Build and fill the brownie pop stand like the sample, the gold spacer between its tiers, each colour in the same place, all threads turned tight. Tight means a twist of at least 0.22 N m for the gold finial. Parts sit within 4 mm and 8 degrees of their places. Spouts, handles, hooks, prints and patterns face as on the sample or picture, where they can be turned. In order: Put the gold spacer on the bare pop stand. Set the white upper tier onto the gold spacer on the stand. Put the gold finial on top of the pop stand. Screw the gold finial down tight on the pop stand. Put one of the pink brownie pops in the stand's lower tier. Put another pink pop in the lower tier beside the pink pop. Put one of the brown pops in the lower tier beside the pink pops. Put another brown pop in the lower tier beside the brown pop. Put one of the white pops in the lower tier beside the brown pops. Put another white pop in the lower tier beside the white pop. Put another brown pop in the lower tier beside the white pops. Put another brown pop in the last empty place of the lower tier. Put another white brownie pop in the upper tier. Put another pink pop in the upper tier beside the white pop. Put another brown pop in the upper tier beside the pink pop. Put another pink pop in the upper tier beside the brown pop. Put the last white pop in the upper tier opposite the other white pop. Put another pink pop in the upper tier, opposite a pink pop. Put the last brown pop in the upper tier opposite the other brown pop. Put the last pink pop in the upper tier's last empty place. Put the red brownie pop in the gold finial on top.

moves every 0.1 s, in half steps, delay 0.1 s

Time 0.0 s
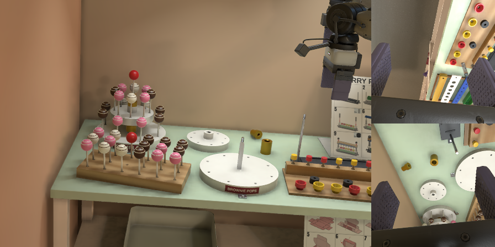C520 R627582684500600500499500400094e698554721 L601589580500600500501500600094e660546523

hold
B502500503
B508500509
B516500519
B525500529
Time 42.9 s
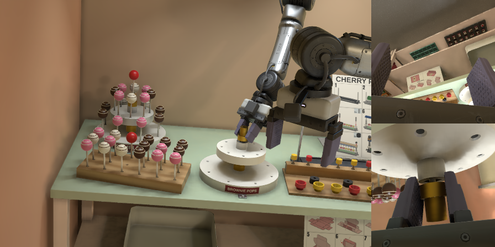C520 R558646639457577453574500433029e599544704 L560589478500600500421500561094e641546491

hold
hold
hold
hold
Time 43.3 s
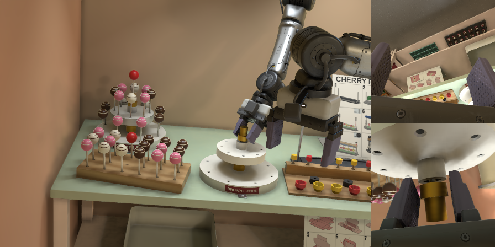C520 R558646639457577453574500433046e599544704 L560589478500600500421500561094e641546491

R499500498
R497500495506500491500
R498500497517500482500
R495500503528500477500
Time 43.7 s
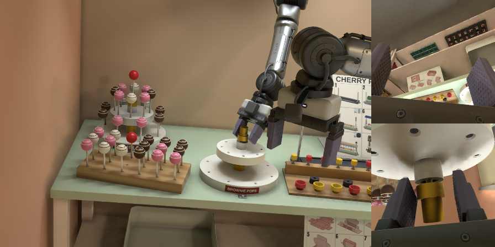C520 R558646638460580455574499433046e594544706 L560589478500600500420500561094e641546491

R502502503531500473500
R504502502529500472500
R501502502529500475500
R500500500529498475500
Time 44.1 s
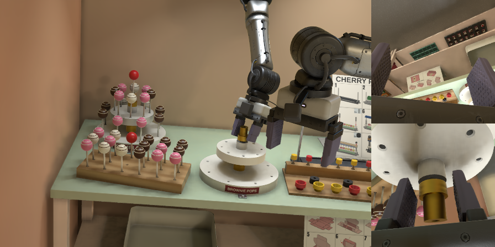C520 R558646639478595476573500432046e560544707 L560589478500600500421500561094e641546491

R500500500528498473500
R497498499528500473500
R500498500529500475493
R502498499523468483500
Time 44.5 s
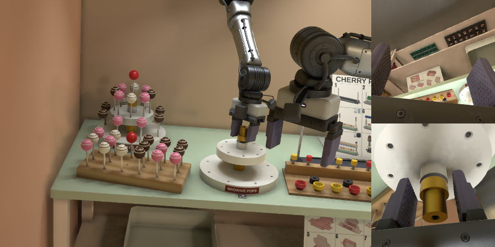C520 R558646639494600493574500433046e549546703 L560589478500600500421500561094e641546491

R502498499509426492500
R498500501502400499500
R498500501500392500500
R500500500500390500500
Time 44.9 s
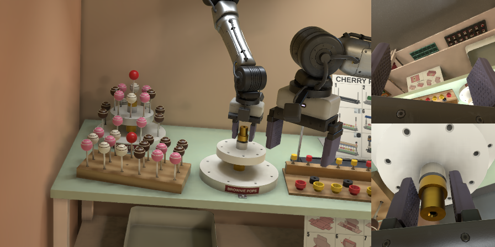C520 R558646639500600500598500480039e536546697 L560589478500600500421500561094e641546491

R499500498500390500500
R500500500500390500500
R500500500500390500500
R500500500500390500500
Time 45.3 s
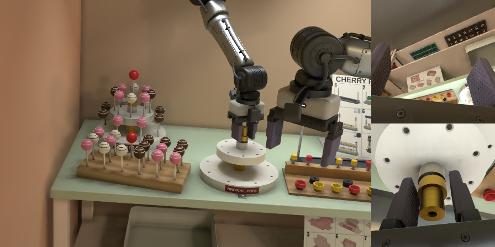C520 R558646639499600500577500564039e523545689 L560589478500600500421500561094e641546491

R502500499501392497500
R500500500502392499500
R500500500500390500500
R500500500500390500500
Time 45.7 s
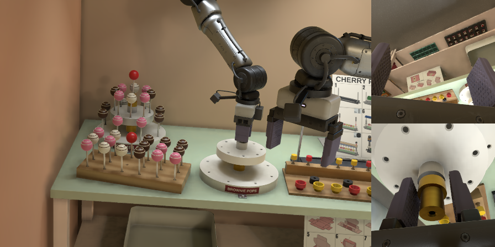C520 R558646639500600500508500600039e516545683 L560589478500600500421500561094e641546491

R500500500500390500500
R499500498500390500500
R500500500500392500500
R500500500500422500500
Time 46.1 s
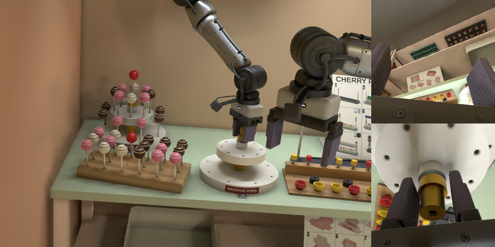C520 R558646639499600500435500576039e511545677 L560589478500600500421500561094e641546491

R500500500502464499500
hold
R500500500500500500485
hold
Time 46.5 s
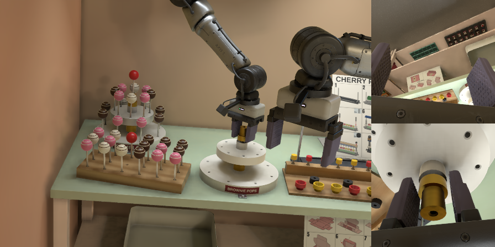C520 R558646639500600500423499564039e510544675 L560589478500600500421500561094e641546491

hold
hold
hold
hold
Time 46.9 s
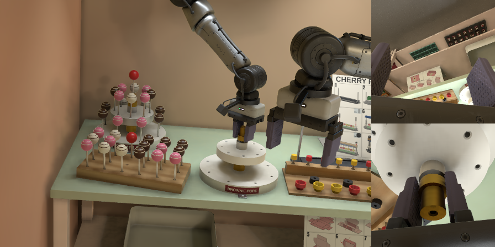C520 R558646639500600500424500564029e510544675 L560589478500600500421500561094e641546491

R500500500500502500493
R500500500500534500504
R500500500500578500500
R500500500500608500500
R500500500500616500500
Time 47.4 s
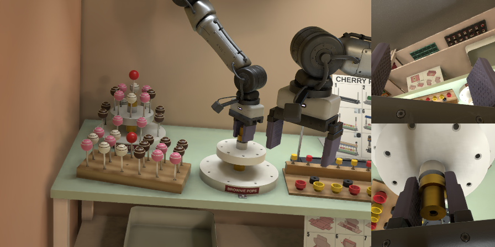C520 R558646639500600500461500592029e513545679 L560589478500600500421500561094e641546491

R500500500500616500500
R500500500500614500500
R498500501500614500500
R498500501500616500500
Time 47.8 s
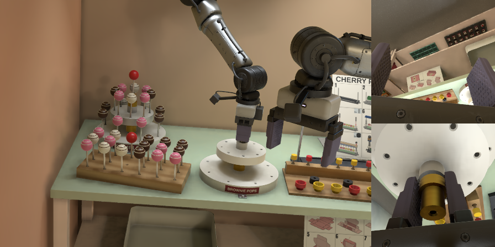C520 R558646639500600500532500595029e518545684 L560589478500600500421500561094e641546491

R499500503500616500500
R499500503500614500500
R501500502500614500500
R501500502500616500500e544504529
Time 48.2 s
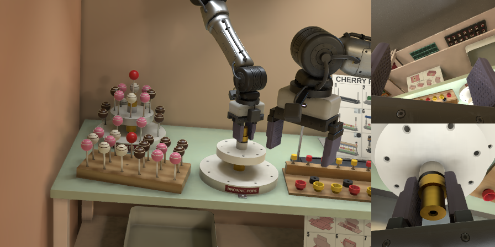C520 R558646639500600500595500530029e528546693 L560589478500600500421500561094e641546491

R501500502500616500500
R501500502500616500500
R501500502500616500500
R501500502500614500500
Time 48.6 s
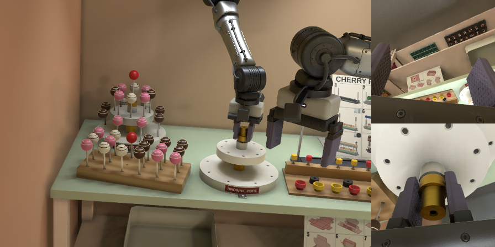C520 R558646639500600500586500449029e540547699 L560589478500600500421500561094e641546491

R503500501500614500500
R503500501500616500500
R503500501500616500500
R502500499500616500500e609514504
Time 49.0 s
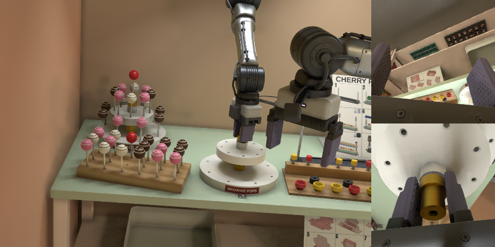C520 R558646639500600500520500402029e560549704 L560589478500600500421500561094e641546491

R502500499500616500500
R502500499500614500500
R502500499500614500500
R502500499500616500500e622520458
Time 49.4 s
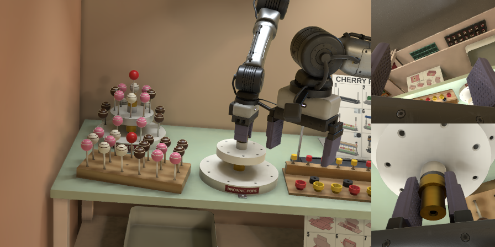C520 R558646639500600500441500419029e586552700 L560589478500600500421500561094e641546491

R501500497500616500500
R501500497500614500500
R501500497500614500500e605518419
R501500497500614500500
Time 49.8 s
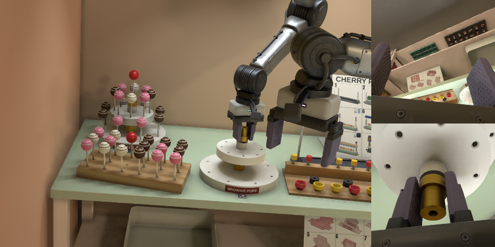C520 R558646639500600500401500490029e609556687 L560589478500600500421500561094e641546491

R501500497500582500500
R501500497500538500500
hold
hold
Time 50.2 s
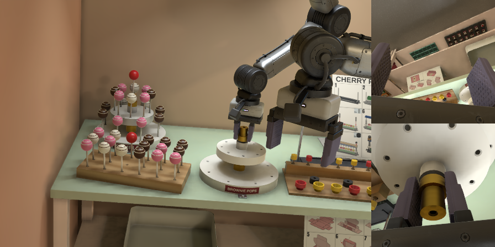C520 R558646639500600500404499527029e618558677 L560589478500600500421500561094e641546491

hold
hold
hold
R500500496
hold
hold
R498500494499500498510
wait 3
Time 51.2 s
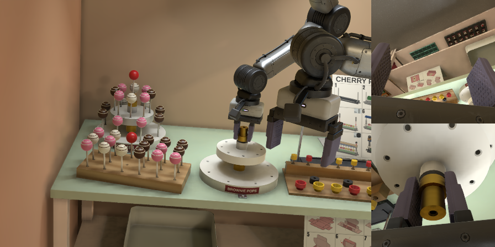C520 R558646639500600500404500527029e618558677 L560589478500600500421500561094e641546491

hold
R500500500
R501500502500486500500
R500500500500444500500e456490554
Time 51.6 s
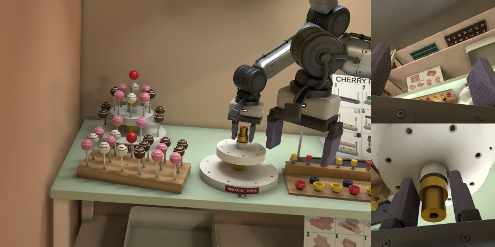C520 R558646638500600500403500526039e617558677 L560589478500600500421500561094e641546491

R498500501500406500500
R498498504500388500500e402482588
R503500501500386500500
R503500501500386500500e384480567
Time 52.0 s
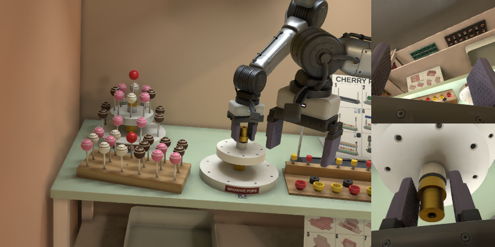C520 R558646638500600500408500461039e604556690 L560589478500600500421500561094e641546491

R500500500499388498500
R498498501499388498500
R500500500499386498500e375482527
R500500500500386500500
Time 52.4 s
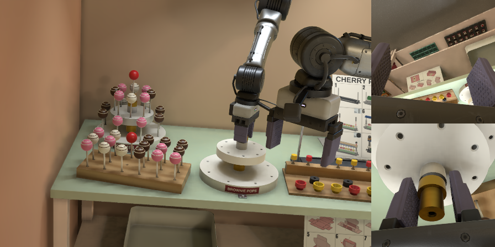C520 R559646638500600500476500403039e574551703 L560589478500600500421500561094e641546491

R497500499500388500500
R500500500499388498500e386486492
R500500500499388498500
R498500501500386500500
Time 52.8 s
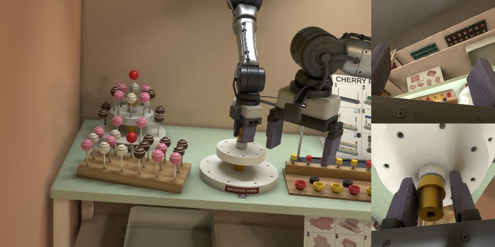C520 R558646639500600500555500416039e550548702 L560589478500600500421500561094e641546491

R502500499500386500500
R500500500500388500500
R500500500500388500500
R500500500502388499500
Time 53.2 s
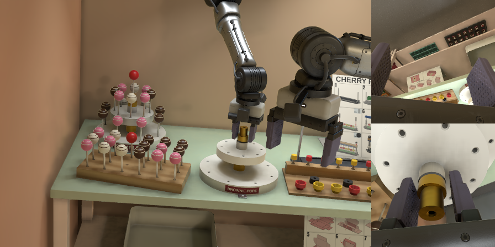C520 R558646639499600500599501483039e534547696 L560589478500600500421500561094e641546491

R499500498501386497500
R499498498499386498500
R500500500500386500500
R503500501500388500500
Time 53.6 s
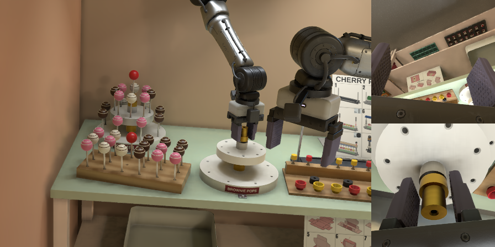C520 R558646638500600500585500553039e526546691 L560589478500600500421500561094e641546491

R500500500500386500500
R498500501500386500500
R500500500500386500500
R502500499500388500500
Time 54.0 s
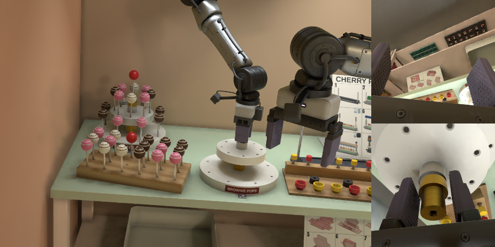C520 R558646639499600500519500598039e518545684 L560589478500600500421500561094e641546491

R499500498500388500500
R499500498502386499500
R498500501502400499500
R500500500500442500500
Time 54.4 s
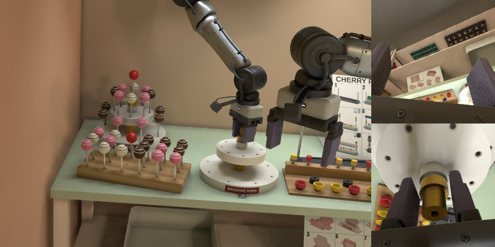C520 R558646638500600500442499581039e512545678 L560589478500600500421500561094e641546491

R501500502500480500500
hold
R500500500500500500485
hold
hold
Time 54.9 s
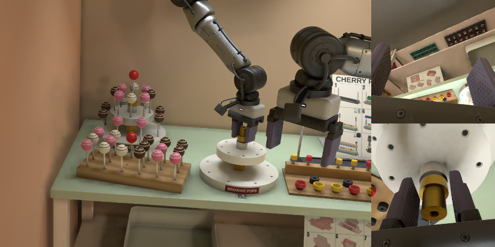C520 R558646638499600500429500570039e511545676 L560589478500600500421500561094e641546491

hold
hold
hold
R502500499499514498500
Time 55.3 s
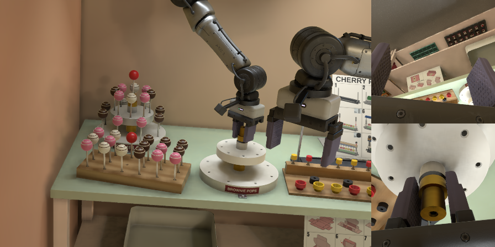C520 R558646639499600500429499570031e511545676 L560589478500600500421500561094e641546491

R502500499499554498490
R502500499500592500500
R502500499500608500500e521500525
R502500499500610500500
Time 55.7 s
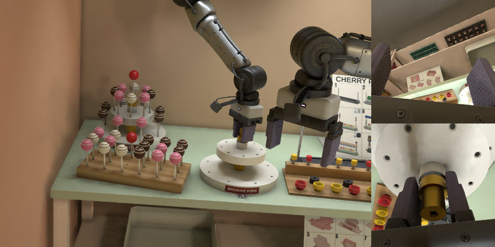C520 R558646639499600500467499594031e514545680 L560589478500600500421500561094e641546491

R502500499500612500500
R502500499500612500500
R501500497500612500500
R501500497500612500500
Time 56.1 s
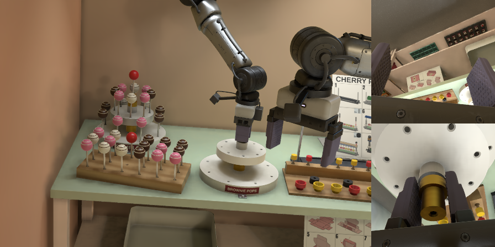C520 R558646639500600500545500589031e520545686 L560589478500600500421500561094e641546491

R501500497500612500500
R501500497500610500500
R501500497500610500500
R501500497500612500500
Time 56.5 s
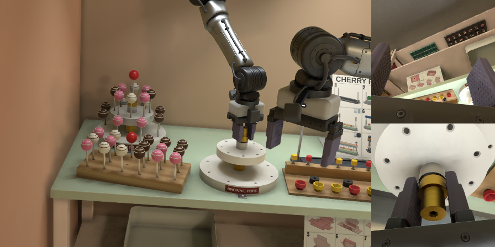C520 R558646639500600500592500539031e526546691 L560589478500600500421500561094e641546491

R501500497500612500500
R501500497500612500500
R501500497500610500500
R501500497500612500500e573510525
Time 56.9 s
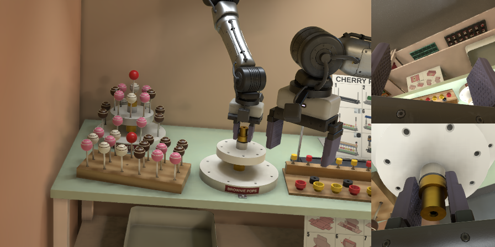C520 R558646639500600500587500452031e542547699 L560589478500600500421500561094e641546491

R500500496500612500500
R500500496500610500500
R500500496500612500500
R500500496500610500500
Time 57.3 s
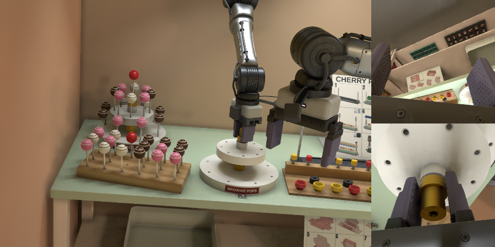C520 R558646639500600500526500403031e561549703 L560589478500600500421500561094e641546491

R500500496500612500500e612516493
R500500496500612500500
R500500496500610500500
R500500496500610500500e616520459
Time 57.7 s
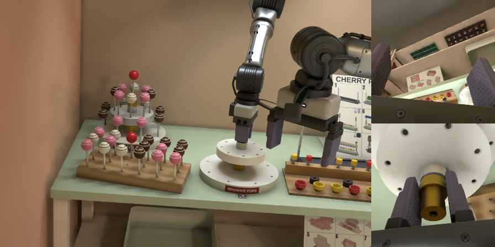C520 R558646639500600500448500415031e585552700 L560589478500600500421500561094e641546491

R500500496500612500500
R500500496500612500500
R500500496500612500500e603520423
R500500496500596500500
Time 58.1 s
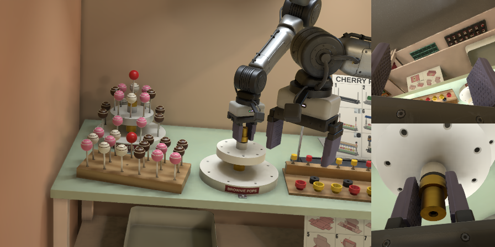C520 R558646639499600500405499469031e603555691 L560589478500600500421500561094e641546491

R501500497500556500500
hold
R501500497499502498500
hold
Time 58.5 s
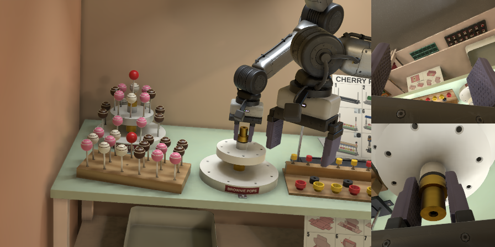C520 R558646639499600500401499514031e614557682 L560589478500600500421500561094e641546491

hold
R501500497500500500510
R501500497500500500508
hold
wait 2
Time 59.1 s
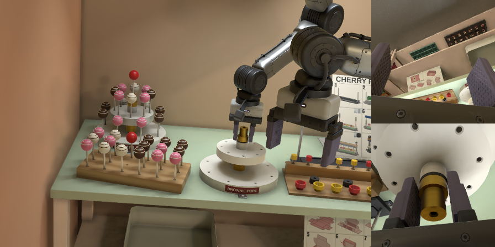C520 R558646639500600500401500514039e614558681 L560589478500600500421500561094e641546491

hold
R500500500500486500500
R499500498500444500500
R498500501500406500500e416486573
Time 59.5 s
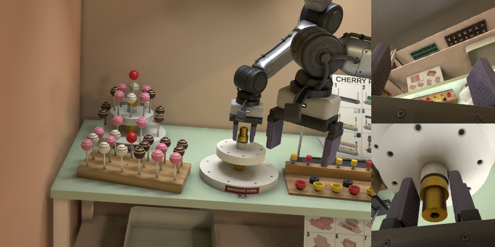C520 R558646638500600500400500498039e611557685 L560589478500600500421500561094e641546491

R499498503500388500500
R501498502500386500500e383480570
R502500499499386498500
R498500501499388498500
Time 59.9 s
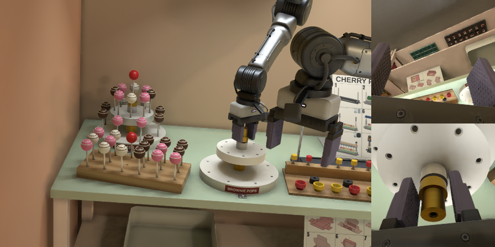C520 R559646638499600500426499433039e594554696 L560589478500600500421500561094e641546491

R500500500500388500500e373484528
R500500500500388500500
R498500501500386500500
R500500500499386498500
